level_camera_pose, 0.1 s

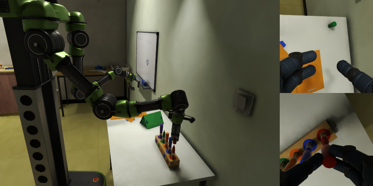R 199 523 779, -3 100 -8, -29 -9 -95, 7, tips 0 -12 144, 12 12 146, -12 13 146. L -25 478 1476, 40 84 36, 90 -43 0, 29, tips 0 24 145, 12 -22 146, -12 -22 146. Base. Camera 1458, 1 34 94, 100 -3 0
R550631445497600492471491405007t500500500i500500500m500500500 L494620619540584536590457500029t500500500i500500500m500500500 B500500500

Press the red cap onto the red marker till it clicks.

R550637445496599490471489405000t500522489i500480490m500476488 Lt500500501
